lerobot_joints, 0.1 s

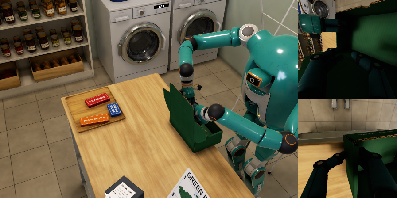R joints 66 51 -53 104 82 -85 -30, 447 -120 892, -1 24 -97, -2 97 24, 3, tips 0 -8 142, 12 12 146, -12 13 146. L joints 68 43 -45 90 97 -68 -38, 508 3 981, 2 -71 -70, -3 70 -71, 19, tips 0 18 146, 12 -19 147, -12 -17 147. Torso joints 479. Base. Camera 1157 926 2044, -32 -69 -65, -91 41 0
{"right_j1.pos": 65.7, "right_j2.pos": 51.3, "right_j3.pos": -52.9, "right_j4.pos": 104.1, "right_j5.pos": 81.8, "right_j6.pos": -84.6, "right_j7.pos": -29.9, "right_grip.pos": 3, "right_thumb_x.pos": 0.0, "right_thumb_y.pos": -7.7, "right_thumb_z.pos": 141.6, "right_index_x.pos": 11.5, "right_index_y.pos": 12.4, "right_index_z.pos": 145.6, "right_middle_x.pos": -11.5, "right_middle_y.pos": 12.7, "right_middle_z.pos": 145.8, "left_j1.pos": 67.8, "left_j2.pos": 42.6, "left_j3.pos": -44.5, "left_j4.pos": 89.9, "left_j5.pos": 97.2, "left_j6.pos": -67.5, "left_j7.pos": -37.9, "left_grip.pos": 15, "left_thumb_x.pos": 0.0, "left_thumb_y.pos": 18.3, "left_thumb_z.pos": 146.0, "left_index_x.pos": 11.5, "left_index_y.pos": -19.3, "left_index_z.pos": 147.0, "left_middle_x.pos": -11.5, "left_middle_y.pos": -16.6, "left_middle_z.pos": 147.0, "t1.pos": 478.5, "forward.pos": 0.0, "left.pos": 0.0, "turn_left.pos": 0.0}

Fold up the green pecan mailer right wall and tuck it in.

{"right_j1.pos": 65.6, "right_j2.pos": 51.3, "right_j3.pos": -53.0, "right_j4.pos": 104.0, "right_j5.pos": 81.8, "right_j6.pos": -84.5, "right_j7.pos": -30.0, "right_grip.pos": 0, "right_thumb_x.pos": 0.0, "right_thumb_y.pos": 7.4, "right_thumb_z.pos": 133.3, "right_index_x.pos": 11.5, "right_index_y.pos": -3.9, "right_index_z.pos": 138.2, "right_middle_x.pos": -11.5, "right_middle_y.pos": -3.5, "right_middle_z.pos": 138.3, "left_j1.pos": 70.6, "left_j2.pos": 36.2, "left_j3.pos": -47.0, "left_j4.pos": 85.4, "left_j5.pos": 94.0, "left_j6.pos": -66.0, "left_j7.pos": -36.2, "left_grip.pos": 7, "left_thumb_x.pos": 0.0, "left_thumb_y.pos": 12.4, "left_thumb_z.pos": 146.0, "left_index_x.pos": 11.5, "left_index_y.pos": -13.3, "left_index_z.pos": 147.0, "left_middle_x.pos": -11.5, "left_middle_y.pos": -10.6, "left_middle_z.pos": 147.0, "t1.pos": 478.6, "forward.pos": 0.1, "left.pos": 0.0, "turn_left.pos": 0.0}
